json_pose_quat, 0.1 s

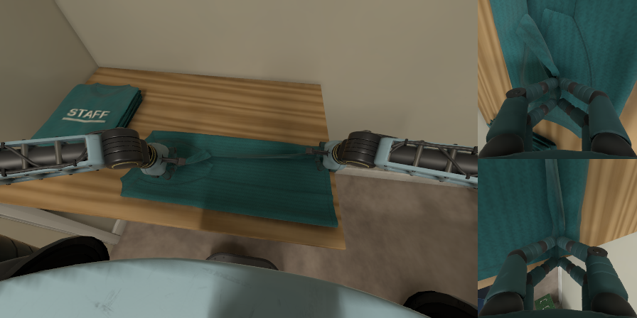R 497 -225 837, 47 0 -88, 88 0 47, 0, tips 19 -8 129, 19 7 129, -19 9 130, -19 -7 129. L 386 267 866, 39 1 -92, -92 0 -39, 0, tips 18 9 128, 19 -7 128, -19 -8 129, -19 8 129. Base. Head 8 58. Camera 121 10 1374, 52 7 -85, 14 -99 0
{"right": {"position": [0.497, -0.225, 0.837], "rotation": [0.171, 0.686, 0.686, 0.172], "gripper": 0.000, "thumb": [0.019, -0.008, 0.129], "index": [0.019, 0.007, 0.129], "middle": [-0.019, 0.009, 0.130], "ring": [-0.019, -0.007, 0.129]}, "left": {"position": [0.386, 0.267, 0.866], "rotation": [0.143, -0.693, 0.693, -0.139], "gripper": 0.000, "thumb": [0.018, 0.009, 0.128], "index": [0.019, -0.007, 0.128], "middle": [-0.019, -0.008, 0.129], "ring": [-0.019, 0.008, 0.129]}, "base": [0.000, 0.000, 0.000], "head": [0.140, 1.012]}

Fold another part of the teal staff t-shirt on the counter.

{"right": {"position": [0.491, -0.225, 0.829], "rotation": [0.176, 0.685, 0.684, 0.180], "thumb": [0.019, 0.002, 0.124], "index": [0.019, -0.009, 0.121], "middle": [-0.019, -0.011, 0.120], "ring": [-0.019, 0.011, 0.120]}, "left": {"position": [0.377, 0.267, 0.841], "rotation": [0.148, -0.692, 0.691, -0.147], "thumb": [0.018, 0.000, 0.124], "index": [0.019, 0.008, 0.121], "middle": [-0.019, 0.008, 0.121], "ring": [-0.019, -0.008, 0.120]}, "head": [0.142, 1.012]}
